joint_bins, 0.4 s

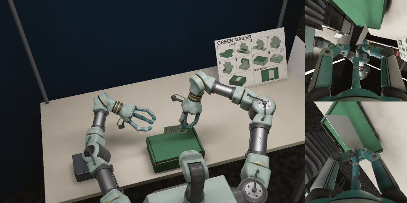R joints 103 36 -93 85 -97 105 -96, 523 -148 174, -13 30 -95, 36 -87 -33, 0, tips 0 -6 146, 6 4 147, -6 2 145. L joints 81 13 -61 40 -92 127 8, 559 7 208, -48 -80 -37, 73 -12 -68, 36, tips 0 26 147, 22 -13 146, -23 -13 146. Torso joints 257. Base. Camera -491 229 1409, 69 -16 -70, -26 -96 -4

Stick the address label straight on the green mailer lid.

128 128 128 128 128 128 128 35 128 128 128 128 128 128 128 128 128 129 129 128 130 127 127 131 65 128 128 128 128 128 128 128 128 128 128 128 128 128
